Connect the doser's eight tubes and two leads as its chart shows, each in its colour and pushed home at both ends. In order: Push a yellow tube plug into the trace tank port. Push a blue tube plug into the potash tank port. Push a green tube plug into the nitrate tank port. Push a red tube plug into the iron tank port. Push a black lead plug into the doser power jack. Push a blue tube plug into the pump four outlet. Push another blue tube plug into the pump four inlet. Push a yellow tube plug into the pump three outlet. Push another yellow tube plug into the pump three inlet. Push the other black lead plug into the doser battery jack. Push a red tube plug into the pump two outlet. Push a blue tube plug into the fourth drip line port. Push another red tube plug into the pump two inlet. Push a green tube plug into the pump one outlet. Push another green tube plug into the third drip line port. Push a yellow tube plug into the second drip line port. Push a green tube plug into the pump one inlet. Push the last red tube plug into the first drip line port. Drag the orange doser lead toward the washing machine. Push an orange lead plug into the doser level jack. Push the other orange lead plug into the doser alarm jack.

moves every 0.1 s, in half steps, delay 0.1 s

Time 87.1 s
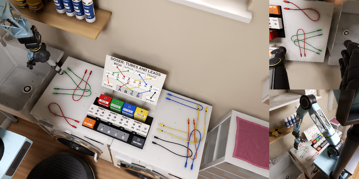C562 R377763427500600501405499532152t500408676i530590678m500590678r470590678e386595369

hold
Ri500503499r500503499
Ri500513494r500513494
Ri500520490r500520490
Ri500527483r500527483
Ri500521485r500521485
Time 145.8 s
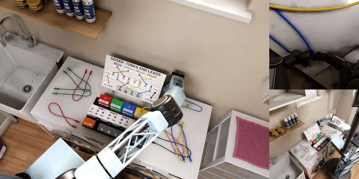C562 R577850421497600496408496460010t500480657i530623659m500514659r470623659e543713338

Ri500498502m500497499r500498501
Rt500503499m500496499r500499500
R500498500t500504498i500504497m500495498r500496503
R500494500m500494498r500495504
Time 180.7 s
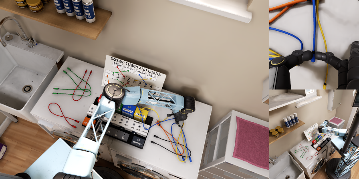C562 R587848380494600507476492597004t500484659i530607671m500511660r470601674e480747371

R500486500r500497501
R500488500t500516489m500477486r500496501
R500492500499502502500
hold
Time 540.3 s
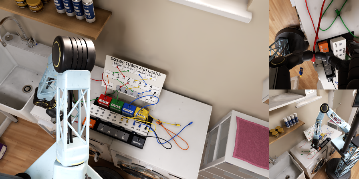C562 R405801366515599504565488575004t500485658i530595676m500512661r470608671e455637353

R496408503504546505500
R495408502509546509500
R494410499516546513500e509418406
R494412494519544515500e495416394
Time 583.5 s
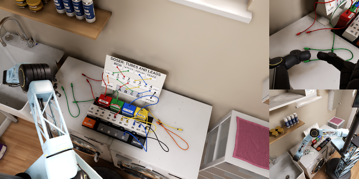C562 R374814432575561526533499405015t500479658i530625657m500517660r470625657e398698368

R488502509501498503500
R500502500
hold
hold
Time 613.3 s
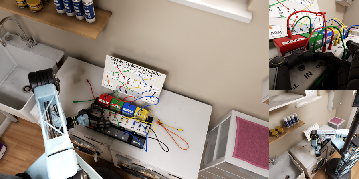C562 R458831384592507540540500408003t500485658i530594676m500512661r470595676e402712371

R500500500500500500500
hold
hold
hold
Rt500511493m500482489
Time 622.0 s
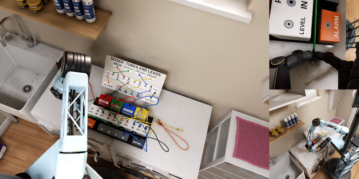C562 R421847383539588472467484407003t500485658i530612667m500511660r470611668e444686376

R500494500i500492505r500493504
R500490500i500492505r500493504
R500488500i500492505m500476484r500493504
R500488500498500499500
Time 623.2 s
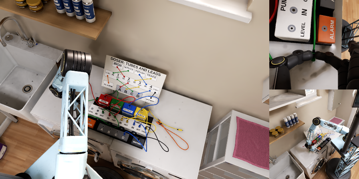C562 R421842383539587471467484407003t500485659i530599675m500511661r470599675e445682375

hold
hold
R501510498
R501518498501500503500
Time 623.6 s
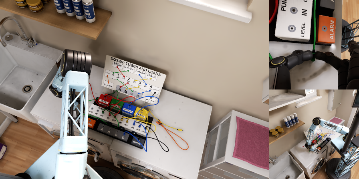C562 R421842383539587471467484407003t500485659i530599675m500511661r470599675e445682375

R500522500
R500518500
R501516498
R500510500t500512492m500482488r500499500
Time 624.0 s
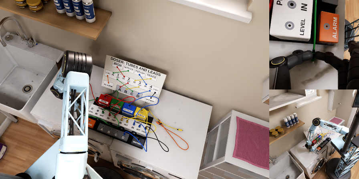C562 R421846383538588471467484407003t500485659i530599675m500511661r470599675e445685376

Rt500504498m500493497
R500502500t500499500m500500501r500501500
Rm500501500r500501500
Rt500499500
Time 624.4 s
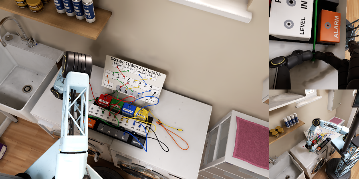C562 R421847383538588471467484407004t500484659i530599675m500511661r470600675e444686376

Rt500498500m500502500
Rt500496500m500504500
Rt500495500i500508495m500505500r500508495
Rt500498499i500514491m500504499r500514491
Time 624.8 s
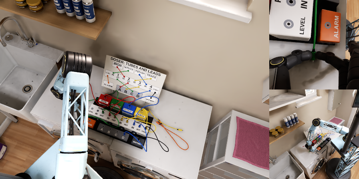C562 R421847383538588471468484407009t500482659i530599675m500514661r470600675e444686376

Ri500519487r500519487
Ri500515489r500515489
Ri500511491r500511491
Ri500507494r500507494
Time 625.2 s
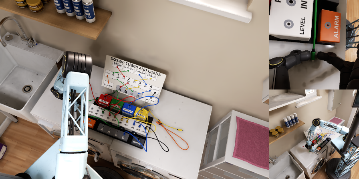C562 R421847383538588471468484407014t500480658i530619662m500517660r470619662e444686376

hold
hold
R504500497i500501499r500501499
R506502497t500502500m500498500
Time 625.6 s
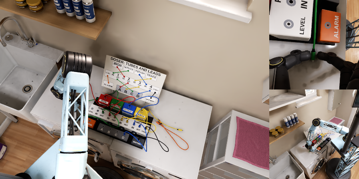C562 R421847383538588471468484407014t500480658i530624657m500517660r470624657e444686376

Rt500505500m500495500
hold
R501500498t500504500m500495500
Rt500499500m500499500
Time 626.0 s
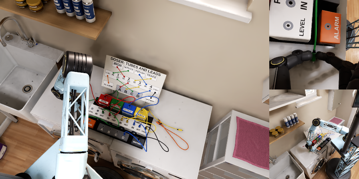C562 R422847383538588471468484407006t500484658i530624657m500514660r470624657e445686376

Rt500501498i500498502m500495497r500498502
Ri500496504r500496504
Rt500503499i500495505m500495498r500495504
Rt500504499i500494505m500495498r500494505
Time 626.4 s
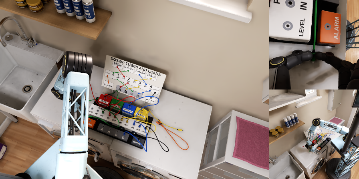C562 R422847382538588471468484407005t500484657i530622659m500512659r470622659e445686376

Rt500504498i500498502m500494497r500495504
Rt500505498m500493497r500496504
R500496500t500505497i500498501m500492496r500496503
R500492500t500506497i500499501
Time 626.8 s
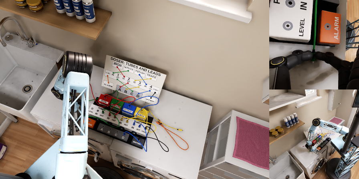C562 R422847382538588471468484407004t500484658i530619662m500512660r470617664e445686376

R500486500i500498502m500491495r500499500
R500482500t500507496i500496503m500490494r500498501
R500478500i500498501m500489494r500497502e494478494
R501478498t500508496i500499501m500488494r500496503e494478494
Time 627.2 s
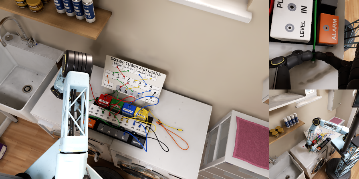C562 R422844383538588471467484407004t500484658i530615665m500512660r470613666e445684376

Rt500508495i500497502m500488493r500496503e497488496
R500494500t500509495m500487493r500497502
Rt500510494i500498501m500486492r500497502
R500498500i500497502m500485491
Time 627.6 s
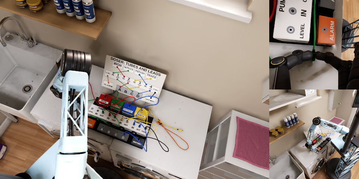C562 R422842382538588471468484407004t500484658i530612667m500512660r470609669e445681375

R501496498t500511494i500496502m500484491r500497501
R502472501
R500440500501498498500t500511493i500496503m500483490r500497501
R498408499498494495500t500512492i500495503m500482489r500498501
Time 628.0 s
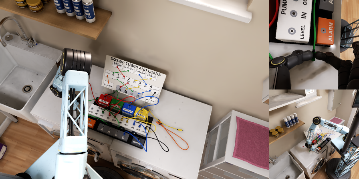C562 R422838383538588472468484407004t500485659i530608669m500512660r470605671e445679375

R500394488496488486500
R507422451495478472500t500513492i500498501m500481488r500498502
R518460409493470459500i500497501m500480488r500497502
R540470392494464453500
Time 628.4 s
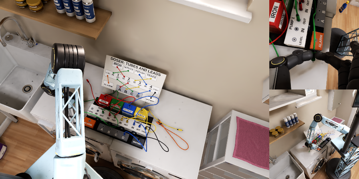C562 R423820376553581476477486404004t500485659i530603672m500512660r470603672e441664369

R562458397498462451500t500514491i500496502m500479487r500497502
R579448402502462451500m500478486r500497501
R589450410505462450500t500515490i500497502m500478485r500497502
R604468432507462451500
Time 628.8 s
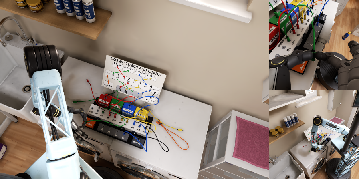C562 R437811356580559494500490400004t500484659i530599674m500511660r470599674e419661364

R619488451510462453500t500516489i500497501m500477484r500497501
R619504472513466457500
R606512486514470462500
R595520498514472467500i500499501r500499501
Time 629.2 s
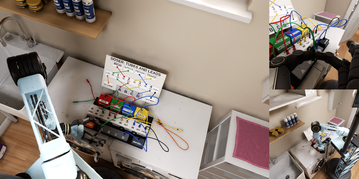C562 R464809347593529522524495403004t500485659i530596675m500512660r470596675e398678363

R581528506514474471500
R568534513515476474500
R562538516514478476500
R546558512511480481500e497642510
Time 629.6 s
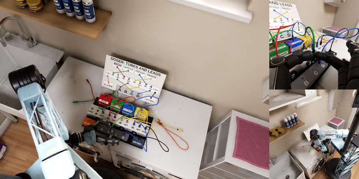C562 R477815350592510538538498408004t500485659i530595676m500512660r470595676e391699364

R527582506508484486500e507642504
R514582503507490492500
R508564502
R506538501
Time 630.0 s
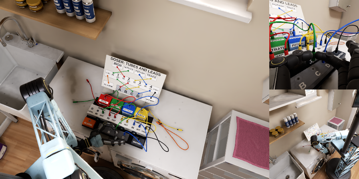C562 R482829352589499546546500411004t500485659i530595676m500512660r470595676e390726364

hold
hold
R500500500
hold
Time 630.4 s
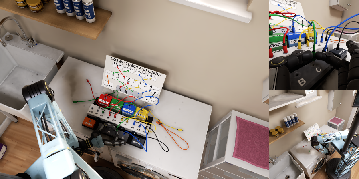C562 R483832352589500546546500411004t500485659i530595676m500512660r470595676e391731364

hold
R501504498
R502510497
R501512498
R500510500
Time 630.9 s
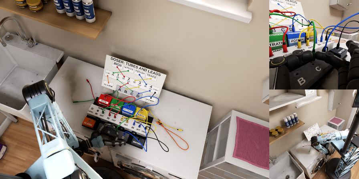C562 R483834352589500546546500411004t500485659i530595676m500512660r470595676e391732364

R502510501
R506510501
R503510502
R500510500
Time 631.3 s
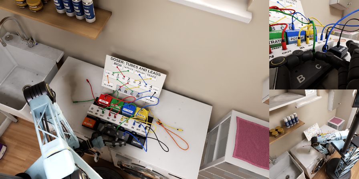C562 R483836352589500546546500411003t500485659i530595676m500511660r470595676e391734364

R498510499
R498512499
R498512499
R498514499
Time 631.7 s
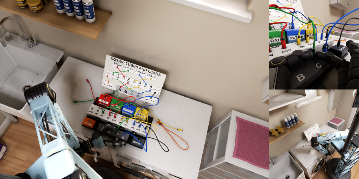C562 R483837352589499546546500411004t500485659i530595676m500511660r470595676e392735364

R500514500
R500514500
hold
hold
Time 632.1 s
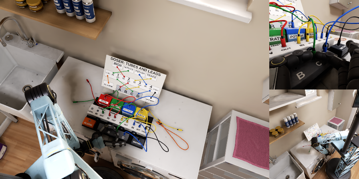C562 R483838352589500546546500411004t500485659i530595676m500511660r470595676e392737364

hold
R498504499
R498508499
R498510499
R498512499
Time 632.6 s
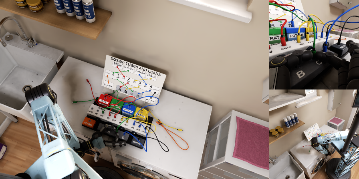C562 R483839352589500546546500411004t500485659i530595676m500511660r470595676e392737364

R498514499
hold
hold
R500500500
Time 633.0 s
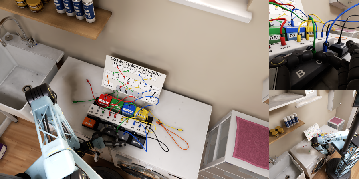C562 R483840352589500546546501411004t500485659i530595676m500511660r470595676e392737364

hold
hold
hold
hold
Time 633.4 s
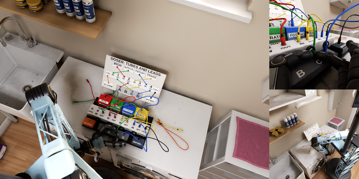C562 R483840352589501546546501411004t500485659i530595676m500511660r470595676e392737364

hold
Rt500510494m500485491
R498500499t500502499m500497499
Rt500499500m500501500
hold
Rt500498500m500501500
Rt500498500m500502500
Rt500495500m500505500
Rt500491500i500513493m500508500r500513493
Rt500491500i500517491r500517491
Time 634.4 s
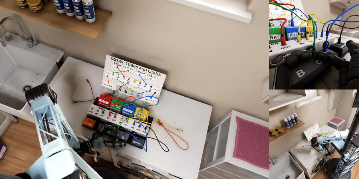C562 R483840352589500546546500411011t500481659i530596676m500515661r470595676e392737364

Rt500493499i500518489r500517490
Ri500513490r500514490
Rt500498499i500509493r500510492
Rt500500499i500510492m500500499r500510492
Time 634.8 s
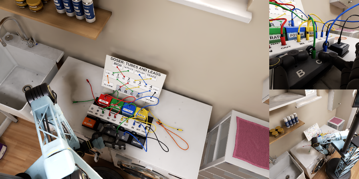C562 R483840352589500546546500411023t500474658i530616664m500520661r470616664e392737364

Rt500501500
R495500497
R480494491t500502500i500501499r500501499
R462482481t500502500
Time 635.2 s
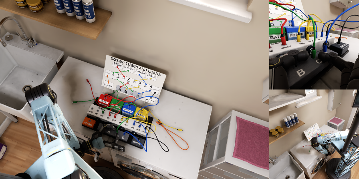C562 R482839351589500546546500411022t500475657i530624657m500520660r470624657e392737364

R451458473t500502500
R453434474499500502500t500502500r500502498
R464418482496500507500i500502498
R476408489493502512500
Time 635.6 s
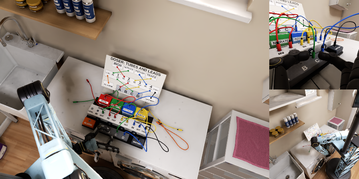C562 R473829346588502547547500412020t500477657i530623659m500520660r470623659e386729362

R501418507490502517500
R531436531488500521500i500503497
R552452550487500523500
R557458557489502524500t500503500i500502498m500498500r500502498
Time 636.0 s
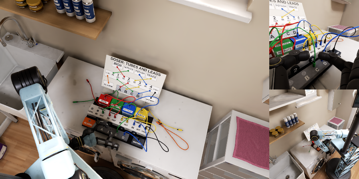C562 R475814350587518546547499412020t500477657i530623659m500520660r470623659e391702365

R559462558488502525500t500502500i500501499m500496499r500501499e574372502
R561464559487500527500t500501500i500502498m500499500r500502498e577370493
R562464562484496528500t500501500m500498500
R568462563484490528500t500504499i500500499m500494498r500499500
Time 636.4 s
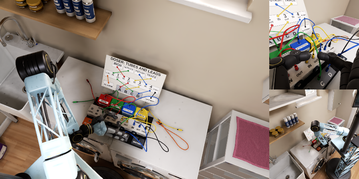C562 R487807363582537543546500411016t500479657i530621660m500518659r470622660e408676366

R573460561484484528500t500499500i500503497m500500501r500503497
R575460546483480527500t500500501i500505496m500502501r500505496
R577462527484478525500t500499501i500505496r500503497
R577464513484478525500i500505496r500504496
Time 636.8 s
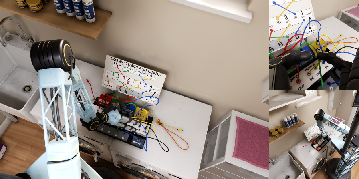C562 R502799374569557546556499417014t500479658i530622659m500517660r470622659e433650361

R575464505485478524500
R571466496484478521500i500501499e609420428
R568470490485480519500
R566470489485480519500
